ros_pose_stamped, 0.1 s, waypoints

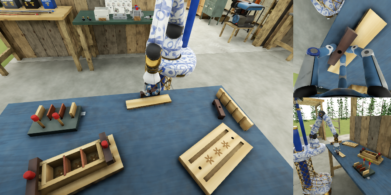R 347 -188 47, 0 0 -100, 100 9 0, 24, tips 0 -25 147, 14 11 145, -14 11 145. Base. Camera 881 -323 570, -68 14 -72, 17 99 4
pose: {position: {x: 0.3469, y: -0.1879, z: 0.0468}, orientation: {x: 0.676, y: 0.737, z: 0.002, w: 0.000}}
gripper: {position: 0.0238}
thumb: {thumb_x: 0.0000, thumb_y: -0.0248, thumb_z: 0.1467}
index: {index_x: 0.0139, index_y: 0.0107, index_z: 0.1447}
middle: {middle_x: -0.0137, middle_y: 0.0106, middle_z: 0.1449}
base: {forward: 0.0000, left: 0.0000, turn_left: 0.000}

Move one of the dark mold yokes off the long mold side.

pose: {position: {x: 0.3675, y: -0.1870, z: 0.0706}, orientation: {x: 0.677, y: 0.736, z: 0.002, w: 0.001}}
gripper: {position: 0.0092}
thumb: {thumb_x: 0.0000, thumb_y: -0.0150, thumb_z: 0.1432}
index: {index_x: 0.0111, index_y: 0.0055, index_z: 0.1429}
middle: {middle_x: -0.0110, middle_y: 0.0045, middle_z: 0.1429}
base: {forward: -0.0001, left: 0.0002, turn_left: 0.000}
